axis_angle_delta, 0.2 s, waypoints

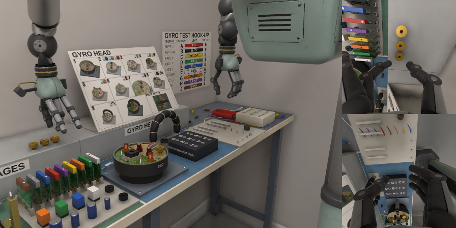R 378 -320 203, -1 0 -100, -100 4 1, 44, tips 0 -32 145, 23 30 147, 0 30 147, -23 30 147. L 652 242 160, 0 -2 -100, 100 -3 0, 32, tips 0 26 145, 23 -102 129, 0 -24 146, -23 -102 129. Base. Camera -134 651 427, 60 -75 -28, -78 -63 0

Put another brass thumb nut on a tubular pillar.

right position: 0.0 0.0 0.0; gripper: 4.4; thumb: 0.0 0.1 0.0; index: 0.0 0.0 0.0; middle: 0.0 0.1 0.0; ring: 0.0 0.0 0.0
left position: 0.1 0.2 -1.6; gripper: 3.2; thumb: 0.0 0.0 0.0; index: 0.0 0.0 0.0; middle: 0.0 0.0 0.0; ring: 0.0 0.0 0.0
base: 0.0 0.0 0.0
